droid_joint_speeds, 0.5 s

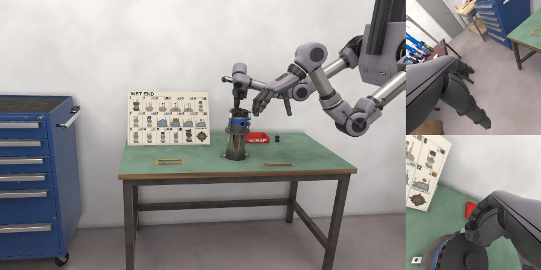R joints 46 3 57 -36 -109 93, 591 -409 287, 0 -1 -100, -27 -96 1, 19, tips 15 30 124, 22 64 125, 5 64 125, -12 43 56, -28 40 50. L joints 39 3 105 3 -107 1, 590 285 412, 0 0 -100, -100 0 0, 96, tips 15 12 123, 26 -105 124, 5 -106 125, -16 -106 122, -40 -102 103. Torso joints 518. Base. Camera 900 1314 653, -7 -95 -30, -100 6 4

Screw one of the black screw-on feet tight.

[-0.26, 0.03, 0.50, 0.08, 0.28, -0.76, 0.78, -0.001, -0.022, 0.006, 0.000, 0.014, 0.003, 0.000, 0.012, 0.003, 0.000, 0.000, 0.000, 0.000, 0.000, 0.000, 0.00, 0.00, 0.00, 0.00, 0.00, 0.00, 0.00, 0.000, 0.000, 0.000, 0.000, 0.000, 0.000, 0.000, 0.000, 0.000, 0.000, 0.000, 0.000, 0.000, 0.000, 0.000, 0.000, 0.000, 0.000, 0.000]
